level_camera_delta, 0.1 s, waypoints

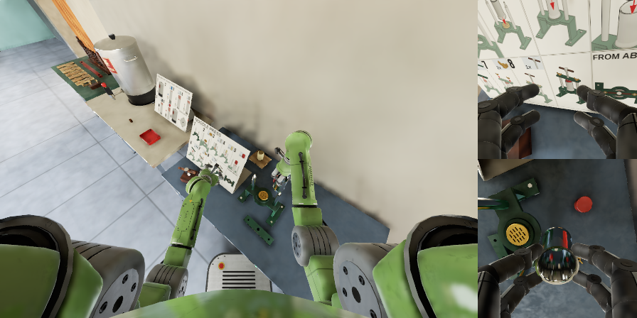R 205 660 360, 1 100 1, 86 -1 51, 31, tips 19 -23 145, 18 24 145, -18 24 145, -18 -25 145. L -140 759 448, 8 71 70, 80 38 -47, 43, tips 18 30 147, 18 -29 146, -18 -29 146, -18 30 146. Base. Head 0 54. Camera 889, 0 81 58, 100 0 0

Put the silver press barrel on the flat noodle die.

R448491478499484501485t499525489i500463482m500463482r500538481 L501500499500500500501t500500500i500500500m500500500r500500500 B501500500
